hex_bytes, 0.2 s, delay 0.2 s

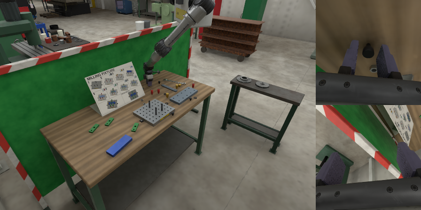R -281 187 1541, 0 100 0, 29 0 -96, 94. L -86 828 1550, -1 100 1, 32 1 -95, 35. Base. Camera 1739, 0 57 82, 100 1 0

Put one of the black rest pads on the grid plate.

800800800800800800000800800800800800800FFC800800800
